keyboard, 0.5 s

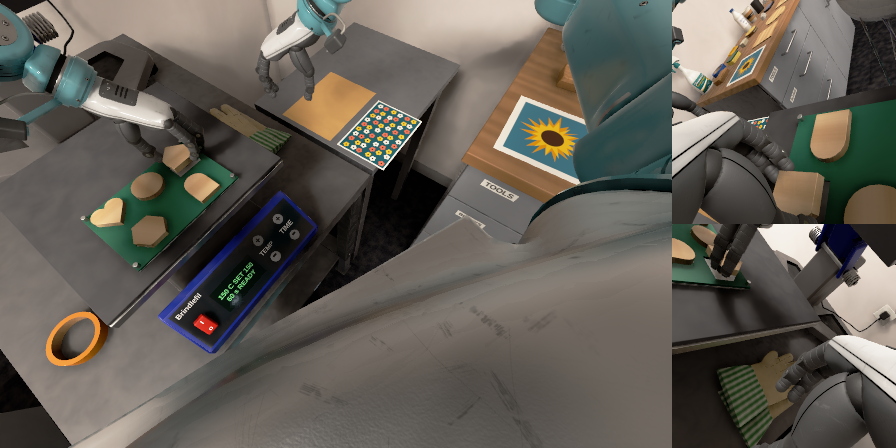R -91 361 469, 0 100 0, -98 0 19, 56, tips 15 11 124, 21 82 126, 4 82 125. L -284 372 320, 2 100 1, -99 2 -16, 45, tips 15 -16 125, 21 -74 125, 3 -76 125. Base. Head -30 64. Camera 1384, 0 90 44, 100 0 0

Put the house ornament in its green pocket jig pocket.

R> x1 L> a1 f12 w1 e1 x15
